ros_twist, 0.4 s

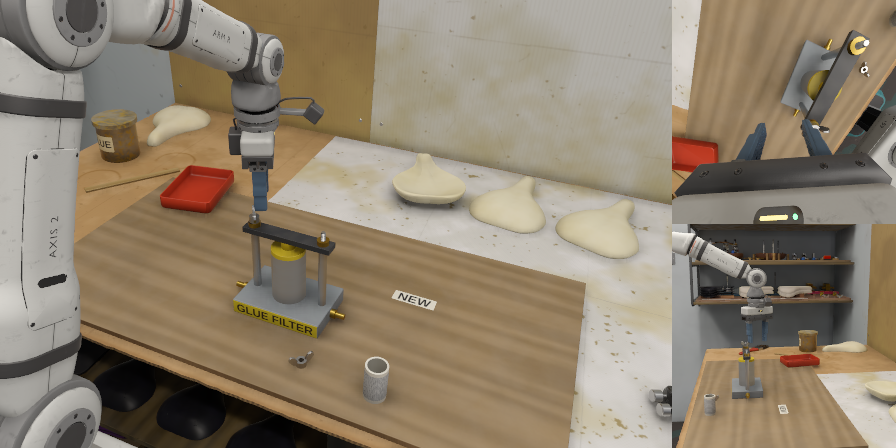R 539 -8 189, 0 0 -100, -90 -44 0, 51. Base. Camera -181 -424 657, 79 31 -54, 38 -92 3

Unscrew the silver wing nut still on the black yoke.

twist: {linear: {x: -0.083, y: 0.029, z: 0.001}, angular: {x: 0.00, y: 0.00, z: 0.00}}
gripper: {position: 0.051}
cmd_vel: {linear: {x: 0.000, y: 0.000}, angular: {z: 0.000}}
